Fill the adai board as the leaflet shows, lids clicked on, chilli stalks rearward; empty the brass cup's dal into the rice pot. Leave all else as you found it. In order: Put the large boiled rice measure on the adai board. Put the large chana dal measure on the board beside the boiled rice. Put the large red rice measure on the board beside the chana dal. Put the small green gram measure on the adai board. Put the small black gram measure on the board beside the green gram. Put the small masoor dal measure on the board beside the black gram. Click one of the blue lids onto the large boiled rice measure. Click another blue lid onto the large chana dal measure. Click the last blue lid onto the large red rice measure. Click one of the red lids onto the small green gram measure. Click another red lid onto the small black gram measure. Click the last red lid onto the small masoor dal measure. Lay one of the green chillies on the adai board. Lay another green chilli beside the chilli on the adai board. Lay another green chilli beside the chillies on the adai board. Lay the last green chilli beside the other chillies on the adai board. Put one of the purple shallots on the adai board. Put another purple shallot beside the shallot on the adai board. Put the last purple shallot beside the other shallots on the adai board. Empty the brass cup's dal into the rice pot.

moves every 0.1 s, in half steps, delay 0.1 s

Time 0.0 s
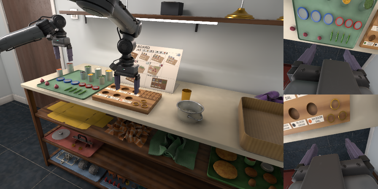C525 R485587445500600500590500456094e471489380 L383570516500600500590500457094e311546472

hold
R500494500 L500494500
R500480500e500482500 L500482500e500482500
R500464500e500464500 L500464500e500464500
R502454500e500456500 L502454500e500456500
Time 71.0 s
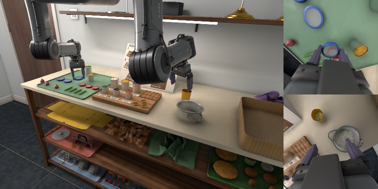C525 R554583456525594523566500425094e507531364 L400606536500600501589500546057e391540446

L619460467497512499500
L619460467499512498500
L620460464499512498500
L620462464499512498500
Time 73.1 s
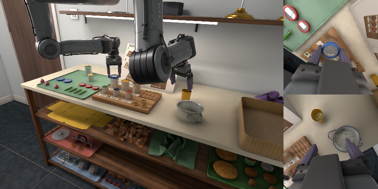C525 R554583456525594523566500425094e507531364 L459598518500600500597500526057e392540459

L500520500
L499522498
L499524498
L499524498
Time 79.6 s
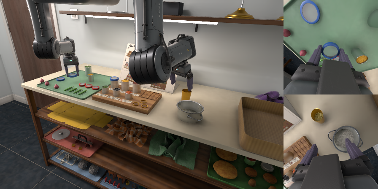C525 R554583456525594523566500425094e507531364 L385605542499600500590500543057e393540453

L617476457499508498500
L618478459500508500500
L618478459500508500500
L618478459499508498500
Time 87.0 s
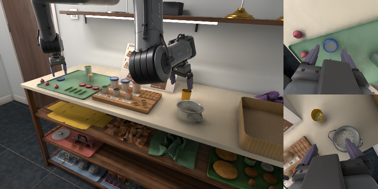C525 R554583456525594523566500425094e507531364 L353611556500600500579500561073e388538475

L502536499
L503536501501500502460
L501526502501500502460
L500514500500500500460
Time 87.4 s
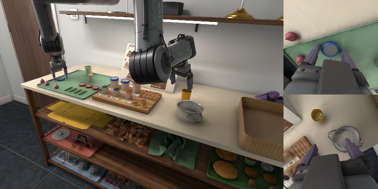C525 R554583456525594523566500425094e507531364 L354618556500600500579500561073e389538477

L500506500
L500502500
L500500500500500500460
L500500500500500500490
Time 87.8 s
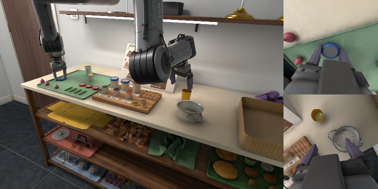C525 R554583456525594523566500425094e507531364 L354619556500600500579500561057e389538477

L500500500500500500490
L499500498500500500490
hold
L500500500
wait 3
L504480498
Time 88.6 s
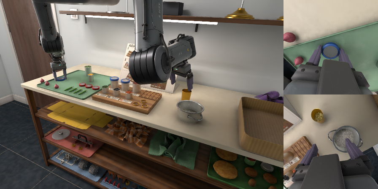C525 R554583456525594523566500425094e507531364 L354619556500600500579500561057e389538477

L511458495500502500500
L540448485500512500500
L569448473500524500500
L592460465500532500500
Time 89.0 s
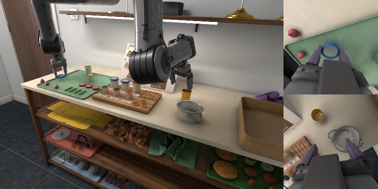C525 R554583456525594523566500425094e507531364 L359610553500600500583500556057e391540468

L601472460499536498500
L605480461499538498500
L605484461499536498500
L607486460499536498500
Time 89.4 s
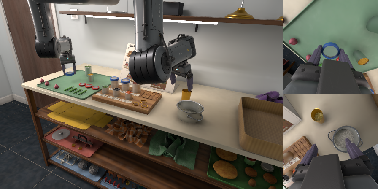C525 R554583456525594523566500425094e507531364 L381603545500600500595500531057e392540454

L605486461500538500500
L603486461500538500500
L605484461499536498500
L605484461499536498500
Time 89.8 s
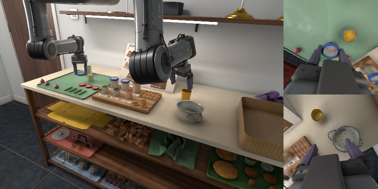C525 R554583456525594523566500425094e507531364 L405600536499600500600501503057e389540447

L605484461500538500500
L603484461500538500500
L603484461499536498500
L606484462499536498500
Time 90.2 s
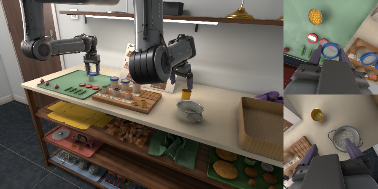C525 R554583456525594523566500425094e507531364 L428597527499600500597501475057e385540448

L606484462499536498500
L603484461500536500500
L605484461500536500500
L605486461499538498500
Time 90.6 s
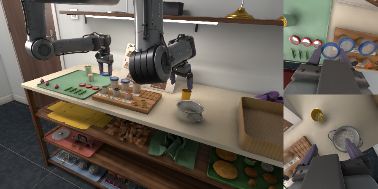C525 R554583456525594523566500425094e507531364 L451593518499600501586501450057e388540455

L605484461499538498500
L605484461499536498500
L604484463500536500500
L603486461498536501500
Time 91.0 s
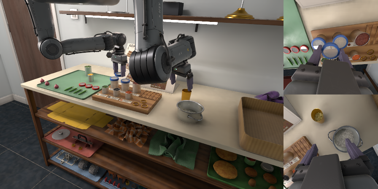C525 R554583456525594523566500425094e507530364 L474590510500600500569500427057e400540462

L600492463498534501500
L581508470499528498500
L556522478501520497500
L527524487499512498500
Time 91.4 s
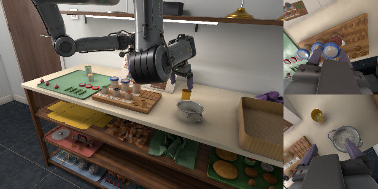C525 R555583456526594523566500425094e507530364 L494590502500600500550500413057e412538465

L509518496
L501514502
L500508500
hold
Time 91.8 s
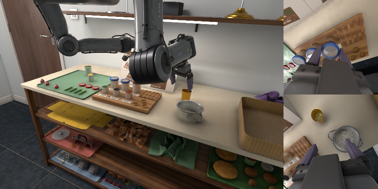C525 R554583456525594523566500425094e507531364 L496594501500600500547500411057e413537465

hold
hold
L498510501
L498520501
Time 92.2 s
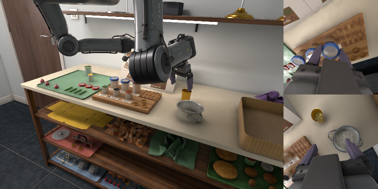C525 R554583456525594523566500425094e507531364 L496594501500600500547500412057e413537465

L500524500500498500500
L500522500
L502520499
L500520500
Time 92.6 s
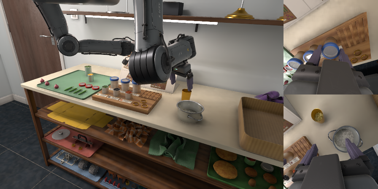C525 R554583456525594523566500425094e507531364 L496599501500600500547500412057e413537465

L500522500
L499522498
hold
hold
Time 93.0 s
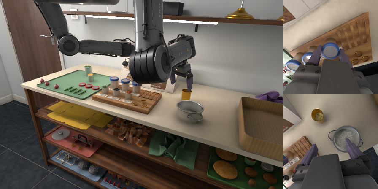C525 R554583456525594523566500425094e507530364 L496601502500600500548500412057e414537466

L499510498
L497502499
L499500498
L499498498
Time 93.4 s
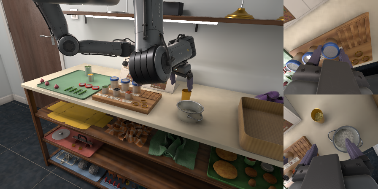C525 R555583456525594523566500425094e507531364 L496601502500600500547500412057e413537466

hold
L500498500500500500500
hold
L500500500500500500510
hold
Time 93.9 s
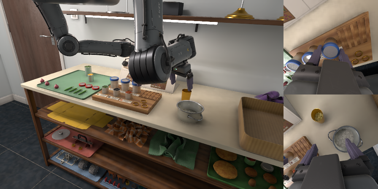C525 R554583456525594523566500425094e507531364 L496601501500600500547500412057e413537466

hold
hold
hold
hold
L500496500
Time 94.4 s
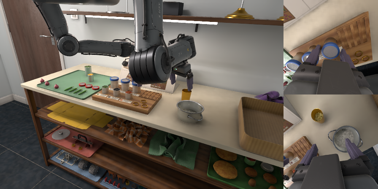C525 R554583456525594523566500425094e507531364 L496601501500600500547500412067e413537466

L496478502
L485460505500504500495
L449458514500514500500
L412468525500522500500
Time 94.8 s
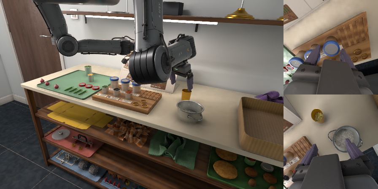C525 R555583456525594523566500425094e507531364 L494594502501600500545500411067e409538464

L390486529501528502500
L381502530501530502500
L379510534500530500500
L379514534498532501500
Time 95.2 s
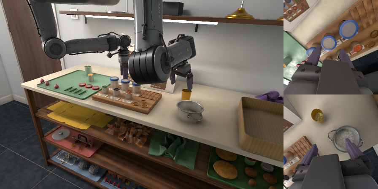C525 R554583456525594523566500425094e507531364 L469592509500600500525500403062e394540455

L380514531499532503500
L382518532501530502500
L382528532500530500500
L390540530500528500500
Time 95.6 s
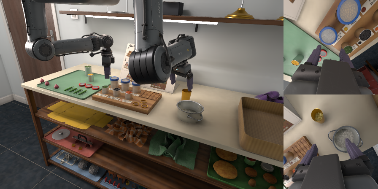C525 R554583456525594523566500425094e507531364 L443596516500600500501500400062e388539444

L419552521501520502500
L449558514501514502500
L475546508
L493528503
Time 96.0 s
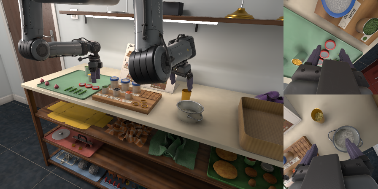C525 R554583456525594523566500425094e507531364 L427607520500600499487499401062e384539444

L500512500
hold
hold
hold
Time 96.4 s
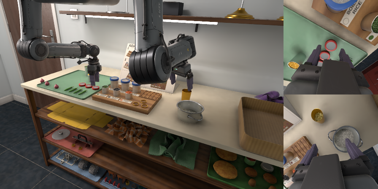C525 R554583456525594523566500425094e507531364 L427609520500600500487500401062e383539444

L502514499
L502528499
L500536500
L500536500502500499460
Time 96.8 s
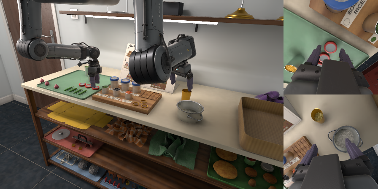C525 R554583456525594523566500425094e507531364 L427615520500600500487500401062e381539446

L500526500502500499460
L500514500500500500460
L500506500
L500502500500500500460
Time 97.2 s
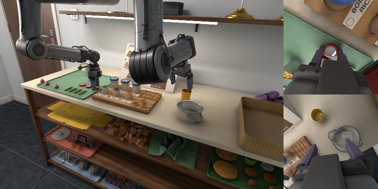C525 R554583456525594523566500425094e507531364 L427618520500600500487500401047e380539448

L500502500500500500490
L500502500500500500490
L500502500500498500490
hold
L500502500500500500500
hold
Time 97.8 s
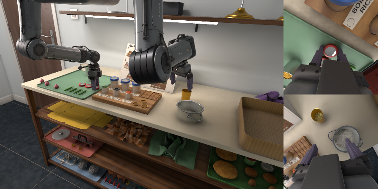C525 R554583456525594523566500425094e507531364 L427618520500600500487500401047e380539448

hold
L501484497
L504462494
L518442478
L535430461
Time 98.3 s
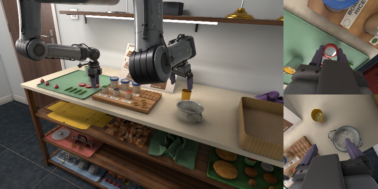C525 R554583456525594523566500425094e507531364 L429611518500600500487500401047e381539444

L550432443
L558440432
L560450427
L559462429
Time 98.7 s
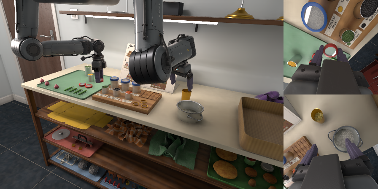C525 R554583456525594523566500425094e507531364 L441597504500600500487500401047e379537439

L548484444
L533506462
L517516481
L506516495
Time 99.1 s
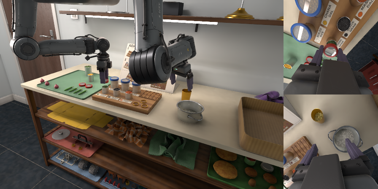C525 R554583456525594523566500425094e507531364 L448597495500600500487500401047e376537442

L502512499
L500506500
hold
hold
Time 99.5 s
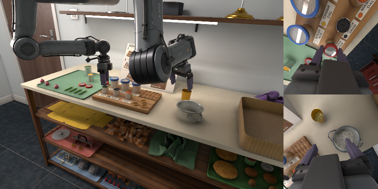C525 R554583456525594523566500425094e507531364 L448598495500600500487500401047e376537442

hold
L498510501500498500500
L498520501
L498524501
L501522502
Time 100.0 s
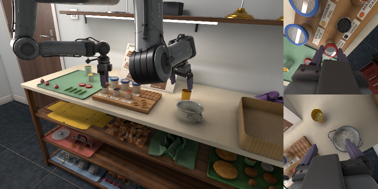C525 R554583456525594523566500425094e507531364 L448601495500600500488500401047e375538443

L500522500
L500520500
L499522498
L498524501
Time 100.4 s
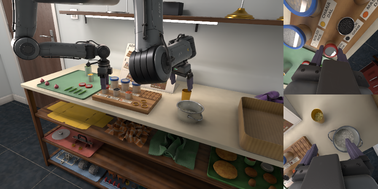C525 R554583456525594523566500425094e507530364 L448605495500600500488500401047e375538445

hold
hold
L497512499
L497502499
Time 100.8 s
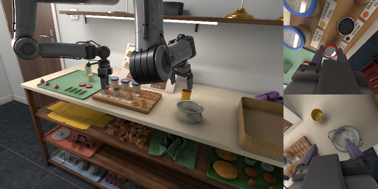C525 R554583456525594523566500425094e507530364 L448605495500600500488500401047e375538444

L498500501
L498500501
L498500501
hold
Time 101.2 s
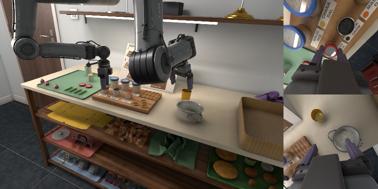C525 R555583456525594523566500425094e507531364 L448605495500600500488500401047e375538444

L498500501500500500511
hold
hold
hold
hold
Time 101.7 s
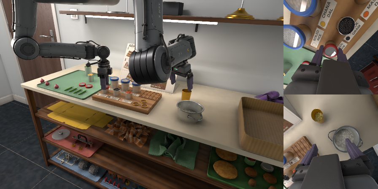C525 R554583456525594523566500425094e507531364 L448605495500600500488500401057e375538444

hold
L500496500500500500505
L495482504500498500500
L486468513500496500500
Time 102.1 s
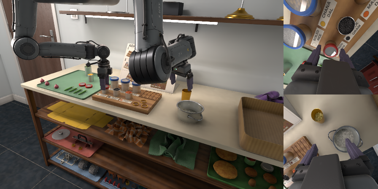C525 R554583456525594523566500425094e507531364 L448604495500600500488500401063e375538443

L462470536500492500500
L434482561500488500500
L417498576500486500500
L410510581501484502500
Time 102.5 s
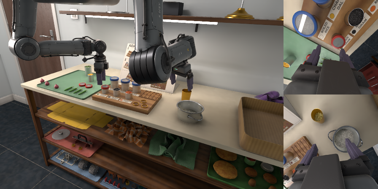C525 R554583456525594523566500425094e507531364 L440599503500600500494500400063e378537438

L409516584501484502500
L413520582501486502500
L431530564502488499500
L453536545502492499500
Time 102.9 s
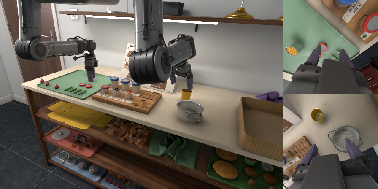C525 R554583456525594523566500425094e507531364 L418603522500600500507500400063e388538440

L475532523501496502500
L492522511
L499512503
L500504500
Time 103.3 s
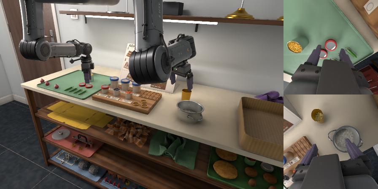C525 R554583456525594523566500425094e507531364 L414609526500600500509500400063e386539443

hold
hold
L502514499
L504528498500498500500
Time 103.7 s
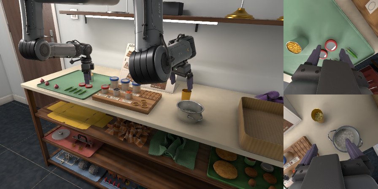C525 R554583456525594523566500425094e507531364 L414611526500600500509500400063e385539443

L502534499
L500536500500500500460
L500526500500500500460
L500514500500500500460
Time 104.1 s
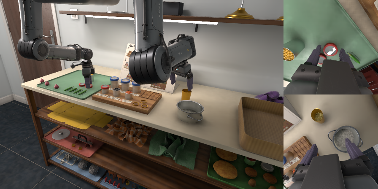C525 R554583456525594523566500425094e507531364 L414618526500600500510500401063e383539446

L503506501
L500502500500500500460
L500500500500500500490
L499500498500500500490
L500500500500500500490
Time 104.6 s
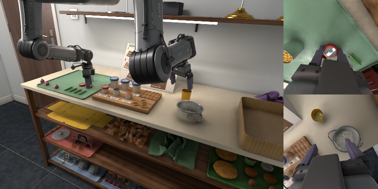C525 R554583456525594523566500425094e507531364 L414619526500600500510500401048e383539446

hold
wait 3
L502480499
L506458495
L529440477
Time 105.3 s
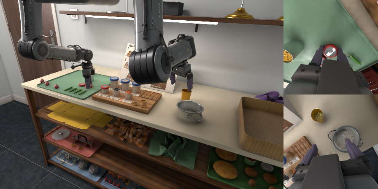C525 R554583456525594523566500425094e507531364 L414615526500600500510500401048e384539444

L552432460500498500500
L573442445
L587454436
L591466432
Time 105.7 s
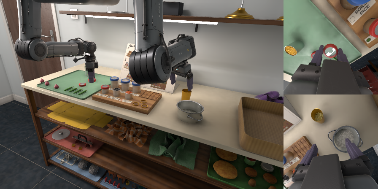C525 R554583456525594523566500425094e507531364 L427602516500600500511500401048e382538439

L592472429
L594476428
L596478427
L595480430
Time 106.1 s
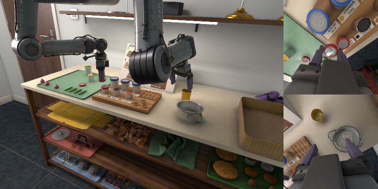C525 R554583456525594523566500425094e507531364 L447596501499600500511501401048e379538444

L590486433
L572502446
L551518462
L528524480
